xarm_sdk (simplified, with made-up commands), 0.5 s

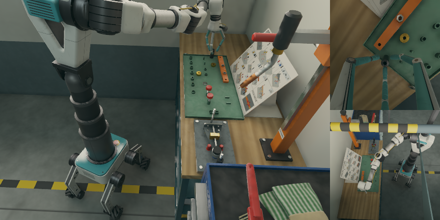R 729 -448 837, 2 -11 -99, -53 84 -11, 38, tips 0 -26 200, 22 13 200, -22 13 200. Base. Camera -539 -660 1583, 63 27 -72, 41 -91 2
arm.set_servo_cartesian([728.8, -448.2, 837.5, -173.9, -2.1, -148.3])
arm.set_gripper_position(186)
arm.move_thumb(0.0, -25.6, 199.9)
arm.move_index(21.9, 12.8, 199.7)
arm.move_middle(-22.3, 13.0, 199.7)
base.move(0.0, 0.0, 0.0)

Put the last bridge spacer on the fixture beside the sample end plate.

arm.set_servo_cartesian([728.9, -448.3, 837.5, -173.9, -2.1, -148.3])
arm.set_gripper_position(89)
arm.move_thumb(0.0, -14.2, 199.9)
arm.move_index(12.8, 7.4, 199.7)
arm.move_middle(-13.2, 7.6, 199.6)
base.move(0.0, -0.1, 0.0)
